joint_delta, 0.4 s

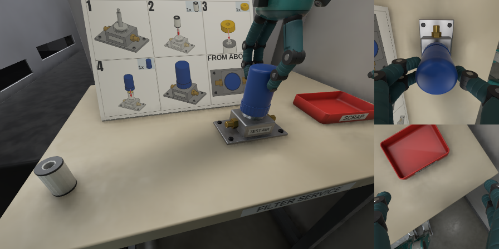R joints 30 67 -4 122 -121 102 -35, 442 -393 139, 36 -13 -93, -32 -95 1, 126, tips 0 -75 146, 12 74 147, -12 74 147. L joints 90 -3 -41 51 53 -106 71, 487 -139 123, -1 0 -100, -98 -18 1, 44, tips 0 31 145, 12 -29 146, -12 -29 146. Torso joints 472. Base. Head 0 35. Camera 195 0 220, 82 0 -58, 0 -100 0

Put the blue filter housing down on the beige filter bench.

R502500499500500501500500t500500500i500500500m500500500 L482473573498409472984485t500475492i500515496m500517495 B500500500
